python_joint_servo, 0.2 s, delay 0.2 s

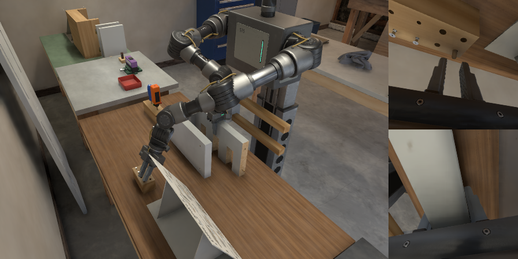R joints 90 -16 -114 104 -66 -6 119, 336 63 140, 0 0 -100, 100 0 0, 35. L joints 77 -4 -118 39 -44 -18 -33, 752 104 89, 56 11 -82, -18 98 1, 22. Torso joints 808. Base. Camera 997 930 937, -42 -69 -59, -85 52 -1
right.servo_j([1.574, -0.280, -1.996, 1.818, -1.159, -0.098, 2.077])
right.gripper.move(0.035)
left.servo_j([1.338, -0.063, -2.061, 0.673, -0.769, -0.319, -0.567])
left.gripper.move(0.022)
torso.move(0.808)
base.move(0.000, 0.000, 0.000)

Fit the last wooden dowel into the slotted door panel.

right.servo_j([1.573, -0.279, -1.996, 1.822, -1.159, -0.100, 2.081])
right.gripper.move(0.025)
left.servo_j([1.303, -0.083, -2.073, 0.610, -0.737, -0.303, -0.592])
